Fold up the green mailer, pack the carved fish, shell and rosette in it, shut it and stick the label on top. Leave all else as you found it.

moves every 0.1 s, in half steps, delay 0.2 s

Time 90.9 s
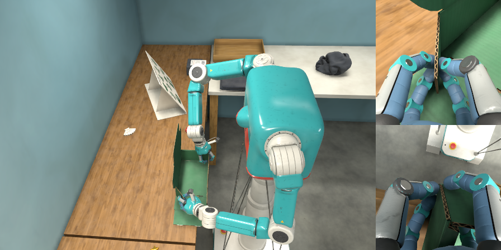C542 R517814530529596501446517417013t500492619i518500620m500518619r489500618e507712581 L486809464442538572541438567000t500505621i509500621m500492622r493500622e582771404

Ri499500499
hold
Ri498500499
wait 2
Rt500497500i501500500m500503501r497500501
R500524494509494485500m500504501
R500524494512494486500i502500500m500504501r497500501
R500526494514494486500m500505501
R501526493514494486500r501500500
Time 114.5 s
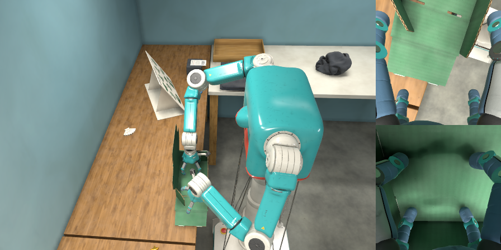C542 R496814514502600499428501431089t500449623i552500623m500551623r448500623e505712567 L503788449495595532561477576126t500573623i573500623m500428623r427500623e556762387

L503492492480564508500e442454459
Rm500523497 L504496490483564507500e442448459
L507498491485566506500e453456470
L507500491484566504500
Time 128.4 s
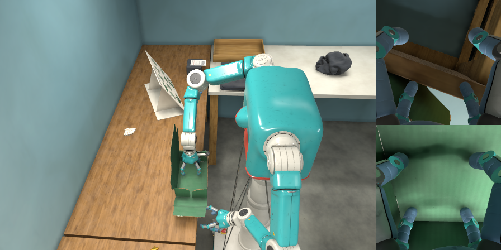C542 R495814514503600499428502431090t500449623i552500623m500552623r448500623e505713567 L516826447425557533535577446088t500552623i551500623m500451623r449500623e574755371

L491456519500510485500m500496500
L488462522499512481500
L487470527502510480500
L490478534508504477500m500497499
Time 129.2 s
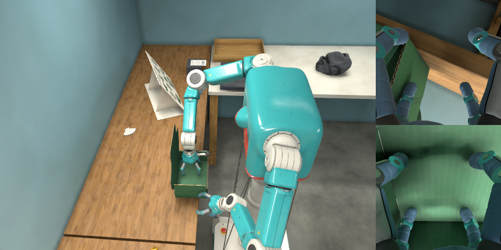C542 R495814514503600499428502431090t500449623i552500623m500552623r448500623e505713567 L513813458444571543551570450090t500552623i551500623m500448623r448500623e557750369

L495466509508498503500e498494494
L493460503503502507500e502492490
L492458501504502509500e504492490
L494464500504500509500m500497500e502492490
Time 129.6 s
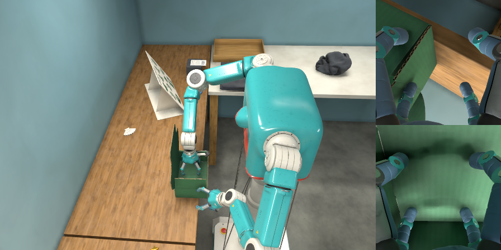C542 R495814514503600499428502431090t500449623i552500623m500552623r448500623e505713567 L512807461442568546552574456090t500552623i551500623m500448623r448500623e557750368

L496482500e500496496
hold
hold
Rr501500500 L492498512505512502500t500498500i497500500m500501500r502500500
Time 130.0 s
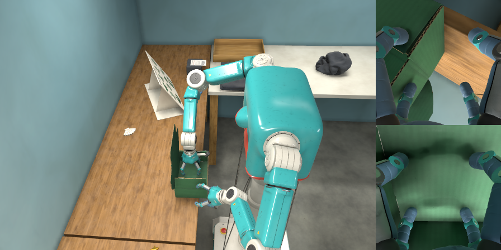C542 R495814514503600499428502431090t500449623i552500623m500552623r448500623e505713567 L511802461440565547549576458091t500552623i551500623m500447623r448500623e557749367

Rr500500501 L488498524509524505500t500489500i488500500m500511500r510500500
Rr500500501 L486498530510528504500t500489500i487500500m500512500r512500500
Rm500503501r500500501 L489500531511530500500t500491500i495500500m500512500r511500500
Rr500500499 L489502531507532495500i502500501m500505501r505500500
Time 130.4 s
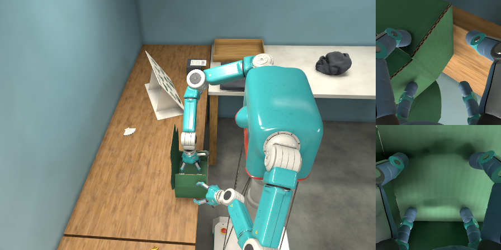C542 R495814514503600499427502431090t500449623i552500623m500552623r448500623e505713567 L510802465445560559541580456077t500543623i545500623m500453623r456500623e553747367

Rr500500499 L490504532502530490500t500497500m500505501r503500500
L492504527493526488500t500497499i494500500m500503500r504500499
L496506521481520486500t500493498i486500498m500510498r511500498
Rr500500501 L499504513474510489500t500495499i487500498m500509499r509500498
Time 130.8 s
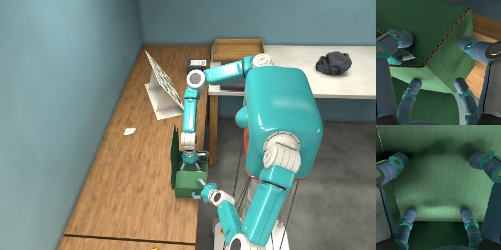C542 R495814514503600500428502431090t500449623i552500623m500552622r448500623e505713567 L508802471463561570535579449066t500538623i545500624m500459623r462500623e539740368

L500500511468502492500t500502501i495500500m500502501r499500501
L500502511465500493500t500504501m500501501e433478547
L502502510465498493500i496500501e437482552
R507520506m500502503 L499500509468496490500i496500500
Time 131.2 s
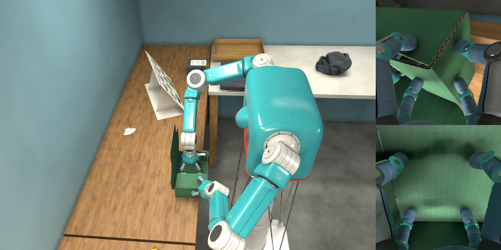C542 R495814514503600500427502431090t500449623i552500623m500552622r448500623e505713567 L509803472469577556538564433062t500537623i540500623m500461623r460500623e523733376

L499500509468494485500i496500500r503500500
L499500507467492483500i496500500
L499500507467492483500i496500500r504500499
R507520506 L498502505468492485500r505500499
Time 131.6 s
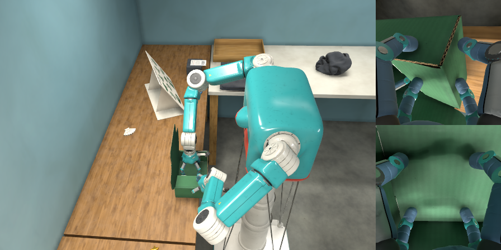C542 R495814514503600499427502431090t500449623i552500623m500552623r448500623e505713567 L509803473475590534546542422063t500538623i539500623m500461623r459500624e513730387

L498504505466492486500
L498504505466494486500
Rm500503502 L497506503470496484500m500501500r505500500
L494514502472496479500
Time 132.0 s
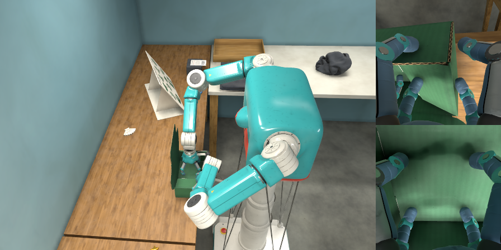C542 R495814514503600499427502431090t500449623i552500623m500552623r448500623e505713567 L509803473483598510553518417063t500538623i538500623m500461623r460500623e506728400

L494522502476496473500
L494526502481498471500i497500499
Rm500503501 L496526500486500471500r504500499
L496518500492502482500
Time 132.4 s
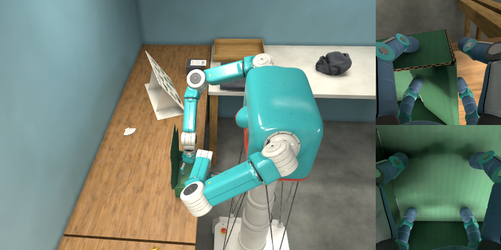C542 R495814514503600499427502431090t500449623i552500623m500552623r448500623e505713567 L509807473500600493556494417063t500538623i538500623m500461623r461500623e503728409

R507518506 L497508499497500493500m500502499r504500499
hold
hold
L502504499501500497500t500495500i499500500m500501500r501500500
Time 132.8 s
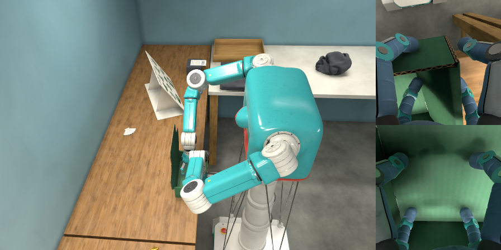C542 R495814514503600500428502431090t500449623i552500623m500552623r448500623e505713567 L509809473508599490555487418064t500538623i538500623m500461623r462500623e503729411

L503508497504500494500i500500501m500500501r500500501
L505510496505498491500t500495500
L504510494505498491500t500495500
L504508494504500494500t500495500m500501500r500500499
Rm500502502 L506508493504500494500t500495500i500500499r500500499
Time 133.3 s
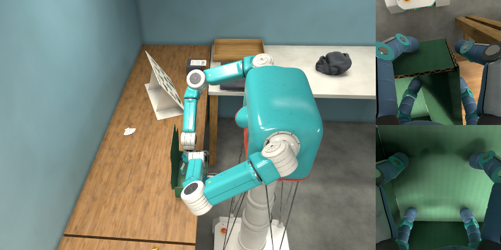C542 R495814514504600500428502431090t500449623i552500623m500552623r448500623e505713567 L509810473513599493555487417060t500533623i538500624m500459623r462500624e504730409

L506508493504500494500t500495500m500501500
L504508494502498495500t500495500m500501499
L504504494503498497500t500495500
Rr499500500 L505502496504500498500t500495500m500501500
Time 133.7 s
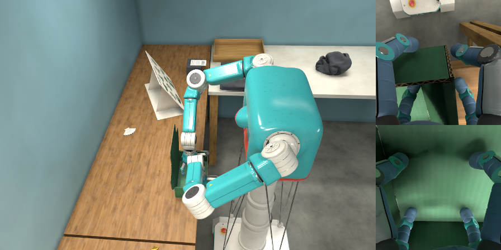C542 R495814514504600500428502431090t500449623i552500623m500552623r448500623e505713567 L511812472516599497555488417055t500526623i538500623m500458623r462500623e506732407

L505502496504500498500t500495500m500501500
L505502496504498498500t500495500m500501500
L505500496504498500500t500495500m500501500
L505498496504500500500t500499500m500501500e500494489
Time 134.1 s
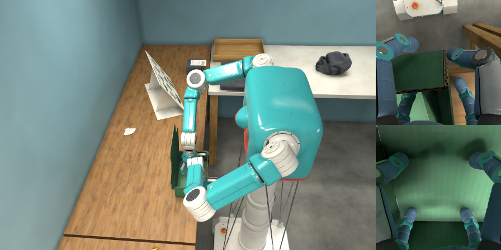C542 R495814514504600500428502431090t500449623i552500623m500552623r448500623e505713567 L512813471518598500555490417051t500520623i538500623m500456623r462500623e507732404

L503498497504500500500t500490494i481500495m500521496r519500495
L503498497504500498500t500479486i464500486m500539487r536500486
Lt500472479i457500476m500548477r543500476
L498496501i471500483m500536482r529500483
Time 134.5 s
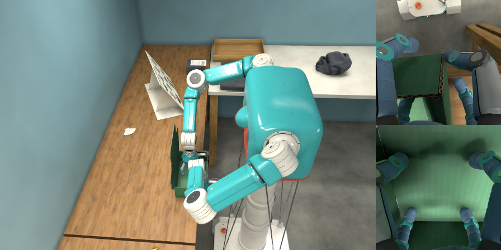C542 R495814514504600499428502431090t500449623i552500623m500552623r448500623e505713567 L513813470518598503556493417039t500515621i529500621m500462622r471500621e507732402

Lt500479484i484500491r520500488
Lt500483487m500527487r514501492
L491492510503498501500t500480488i482501489m500519491r516501491
L491492510i482502488r516502490
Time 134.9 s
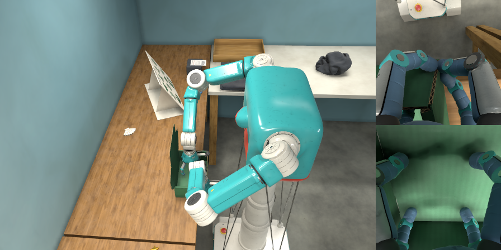C542 R495814514503600499427502431091t500449623i552500623m500553623r447500623e505713568 L514813469518598503555492417008t500504616i509500614m500483616r491500613e507732401

Rm500499502r501500501 L491494510502500499500t500485490i486501491m500514493r512502493
L489494509497506488500t500495495i496501496m500505497r504501497
R509520505m500498502 L488496507494512476500t500502498i501500499m500500499r499500499
L487508505493516473500t500502498i502500499m500498499r498500499
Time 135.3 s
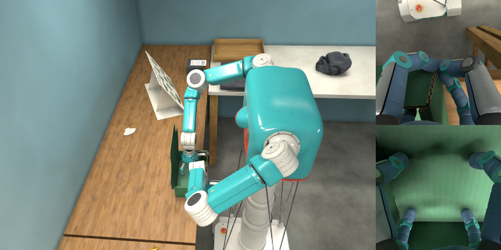C542 R495814514503600499427502431092t500449623i552500623m500554623r447500623e505713567 L514813469520598503554491416008t500504618i509500615m500482618r492500615e507732402

Rm500497502r502500500 L487516505491516473500r500500499
L491514504493510483500t500500499
Rm500496502
Li496500498r501500499
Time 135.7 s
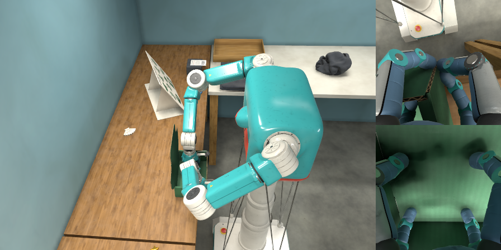C542 R495814514503600500427502431092t500449623i552500623m500554623r447500623e505713567 L513814469537593494543477412013t500507617i514500616m500481617r490500615e506732409

Rm500495502 Li496500497r501500499
Rt500503499i495500500m500494501r505500500 L495508504t500503499i498500497m500497500r498500499
R509518505t500511499i487500500m500487500r512500500 L499498507498500496500t500518504i509500503m500489504r487500505
R509514505t500510500 L499488509497500499500t500522506i515500506m500487505r480500508
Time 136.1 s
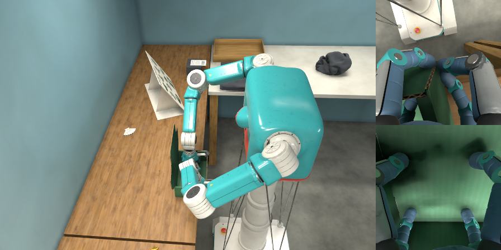C542 R495814514503600499427502431092t500449623i552500623m500554623r447500623e505713567 L513814469536593495543478412013t500507617i514500616m500480617r490500614e506732408

R509506507t500508500i488500500m500486500r513500500 L502482510498502501500t500516505i519500507m500490504r477500508
R509496507t500509500i488500500m500486501r513500500 L505480507500502504500t500508502i510500504m500496502r487500505
R509476505t500511500i490500500m500486501r512500500 L503484503501500508500t500503501i503500502m500501501r497500502
R503454501t500507500i495500500m500487500r512500500 L503490501502500510500
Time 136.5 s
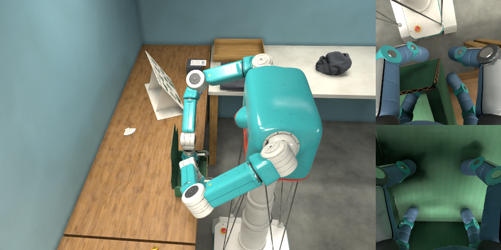C542 R495814514505600501428504431078t500460623i539500623m500551622r456500623e505713567 L513812471534594494543479412045t500527622i529500622m500469622r470500622e505731408

R499432498t500505500i496500500m500488500r505500500 L503496501500498511500m500502501r503500500
R502420499m500493500r504500500e489440511 L502498499501496513500
R507420506501498502500m500496500r503500500 L503496501502496516500
R522428517502494504500m500499500r501500500 L502496499502494521500
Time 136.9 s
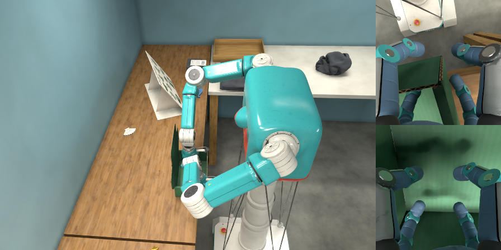C542 R496803514507600502428506431052t500469623i531500623m500534623r467500623e503703570 L513811471527596495546483413046t500529623i530500623m500470623r470500623e505730407

R548448538501490508500t500505499i493500499m500493499r507500499 L501498502503494523500
R572472559501484513500t500501500i500500501m500497500r501500500 L501498502503494523500
R578492563499482513500t500503499i495500499m500495499r505500499 L501498502503494523500
R569508556498486512500t500498501i503500501m500501501r499500501 L501498502501492523500
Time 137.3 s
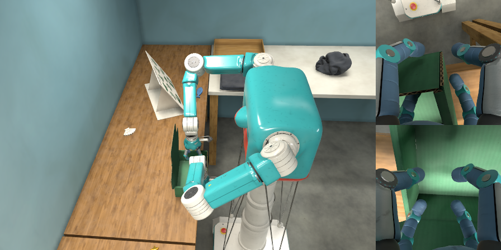C542 R503790520501600503432503427044t500472623i527500623m500530623r471500623e504692578 L513811471511599498551493414046t500529623i530500623m500470623r470500623e505730405

R545532535500492506500i503500500 L500498500501492523500e501504502
R520550516501496502500 L500498500502494521500
R508556503t500499500r499500500 L500496500501496513500
R504554500
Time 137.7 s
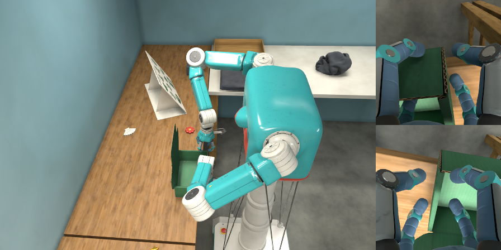C542 R515794530494600502439498421045t500471623i529500623m500530623r471500623e505696584 L512811472494600500556503417046t500529623i530500623m500470623r470500623e506731405

R500548500e502536488
R499540498e500528485
R498524496e501520493 L500500500
Re501510497
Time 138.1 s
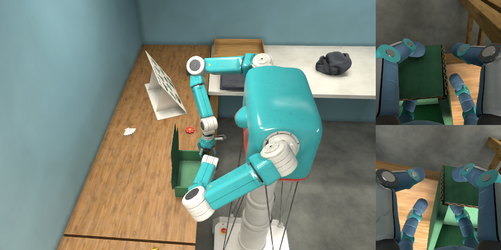C542 R515806531494600502439498421046t500470623i530500623m500530623r471500623e506705582 L512810472490600500556506418046t500529623i530500623m500470623r470500623e506731405

hold
R503496501
hold
hold
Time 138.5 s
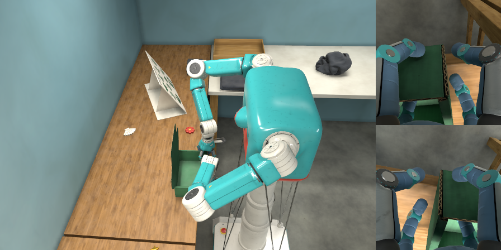C542 R515808530494600502439498421046t500470623i530500623m500530623r470500623e506706581 L512811472490600500556505418046t500529623i530500623m500470623r470500623e506731405

L504498498
R500496500
L504498498
hold
hold
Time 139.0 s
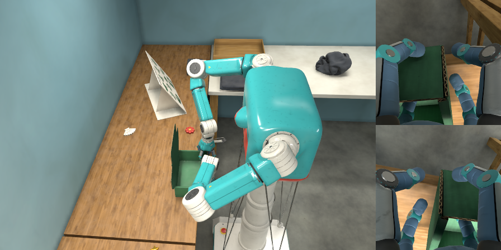C542 R515808530494600502439498421046t500470623i530500623m500530623r470500623e506706582 L512811471490600500556505418046t500529623i530500623m500470623r470500623e506731405

hold
R496502495498500505500 L497496503
R491506493495500509500 L492496508501502502500
R481504501496498506500 L486498514501500502500
R471502514497496503500 L481498523500496500500
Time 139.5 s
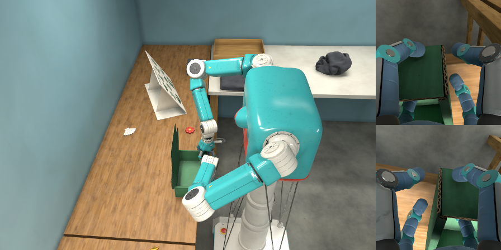C542 R513809529491600500439495421046t500470623i530500623m500530623r470500623e506707582 L511810472490599500556506417046t500529623i530500623m500470623r470500623e505731405

R460500528499494503500 L474498532502492499500
R451498538501492502500 L469496539502492499500
R444496543500490500500 L463496541500490500500
R442496544500490500500e500472511 L462498544500490500500
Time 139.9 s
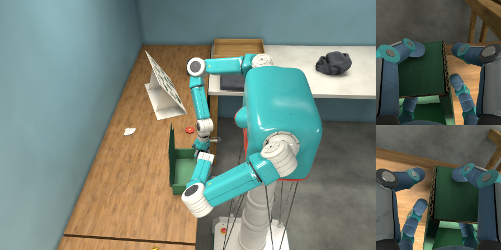C542 R505809535489599499443493418046t500470623i530500623m500530623r470500623e507704586 L506810479490600500560506420046t500529623i530500623m500470623r470500623e505732411

R448498541500490500500 L465498541500490500500
R454498534500490500500 L470498536501492502500
R460498530500494500500 L476498530501494502500
R469496524500496500500 L480496524500494500500
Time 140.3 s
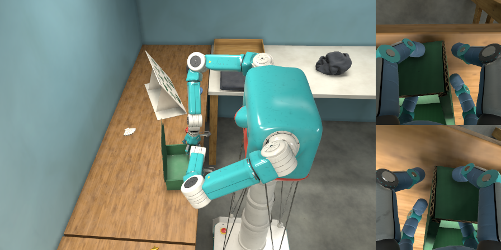C542 R493809544490599498449493414046t500470623i530500623m500530623r470500623e507699588 L498811488490599499566506425046t500529623i530500623m500470623r470500623e504732420

R484496513 L490496513
R497496503501498502500 L500498504
L502498499
R504498498500500500500
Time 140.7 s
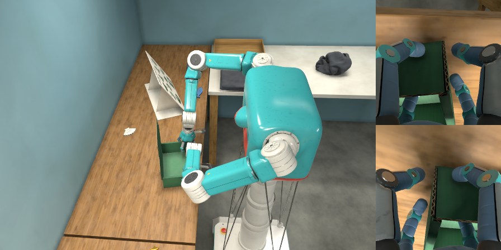C542 R488809547489599498451493413046t500470623i530500623m500530623r470500623e507697589 L495810491490600499568506426046t500529623i530500623m500470623r470500623e504732424

R502498499
hold
R503494501 L504496498
R506482504 L507480497
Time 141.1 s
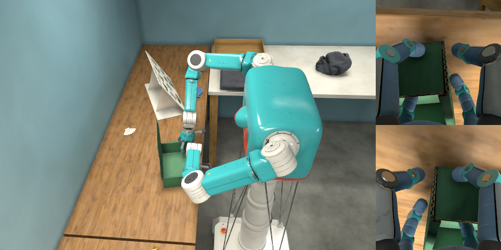C542 R488809547489599498451493413046t500470623i530500623m500530623r470500623e507697589 L495811491490600499567506426046t500529623i530500623m500470623r470500623e504732424

R508468508 L513462495
R508448508 L513440495
R507434506e505442513 L508424494e479460485
R506424504 L502414488499502503500
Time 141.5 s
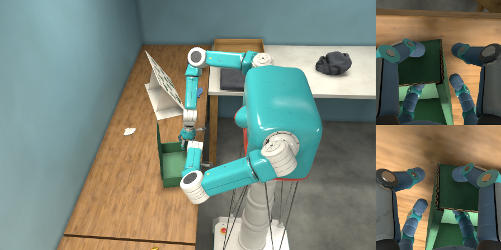C542 R489803548489599498451493413046t500470623i530500623m500530623r470500623e508692592 L496803490490599499568506427046t500529623i530500623m500470623r470500623e502729421

R502416506501502502500 L495412478500502504500
R498408510500504506500 L485412459500504506500
R492402512500504511500 L476414436498506510500
R486396514499506513500e536424528 L470416424499506513500
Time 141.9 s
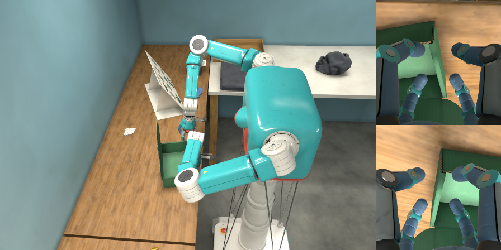C542 R489785550487599498451492413046t500470623i530500623m500530623r470500623e511677596 L495784485487599500566508425046t500529623i530500623m500470623r470500623e498718414

R484394520500508515500e542424528 L467416421499508513500
R484392520501508517500e547430530 L466416419499508513500
R484392520500508520500e552436530 L466416419497508514500
R482392520500510520500 L468416418497508514500
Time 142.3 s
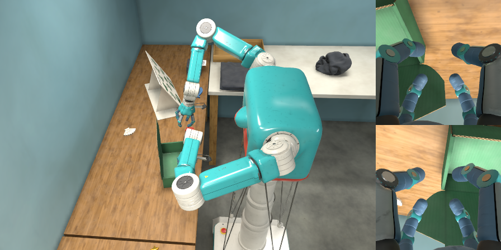C542 R485762554475597499447486416046t500470623i530500623m500530623r470500623e521660603 L487766467477597500561514422046t500529623i530500623m500470623r470500623e498704396

R482392520501510517500 L467416421500508515500
R484392520501508517500 L467416421500508515500
R485400517501508517500 L466416419499508513500
R492438512e534476510 L466416419497508514500
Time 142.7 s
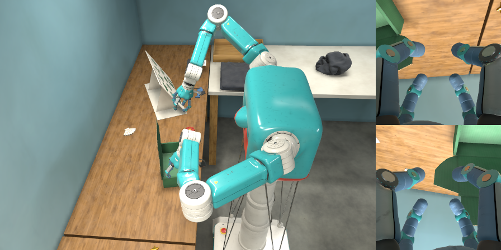C542 R481738558462592501444478420046t500470623i530500623m500530623r470500623e533649610 L479748450466594501554520418046t500529623i530500623m500470623r470500623e507690378

R497478503e511488500 L468422424499508513500e562446442
L481450454499504507500
L494482485499500503500
hold
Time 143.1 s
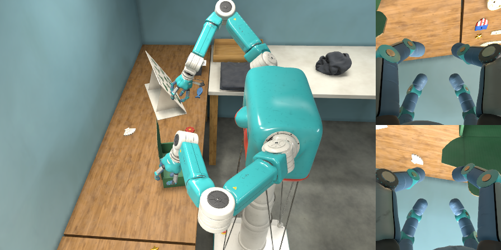C542 R480730560458591502444476421046t500470623i530500623m500530623r470500623e538646611 L472732434459591503547524415046t500529623i530500623m500470623r470500623e519679365

hold
hold
hold
B500500496
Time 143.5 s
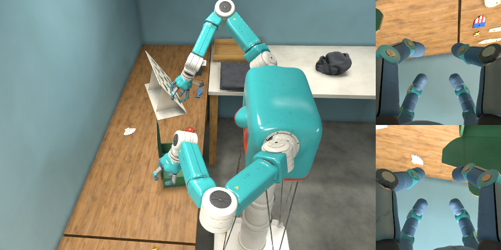C542 R479730560458591502444476421046t500470623i530500623m500530623r470500623e538646611 L472732434458591502548524415046t500529623i530500623m500470623r470500623e519679365

B500500486
B499500470
R505496502 L503496501 B498499456
L503496503 B498498445
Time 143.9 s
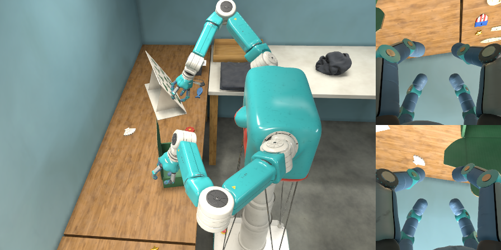C542 R482730563458591504440476423046t500470623i530500623m500530623r470500623e543646612 L469732439459591504544524413046t500529623i530500623m500470623r470500623e514679368

B498496436
R499500503 B498495430
L499498503 B498493428
B499491431
